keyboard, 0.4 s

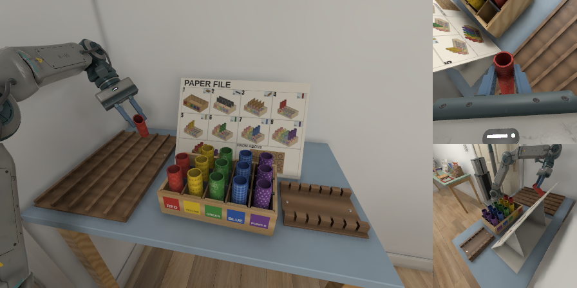R -251 267 564, 54 81 -23, -73 31 -61, 29. Camera 427, 0 54 84, 100 1 0

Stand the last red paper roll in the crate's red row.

> d83 r21 s51 k22 q18 l14 x6
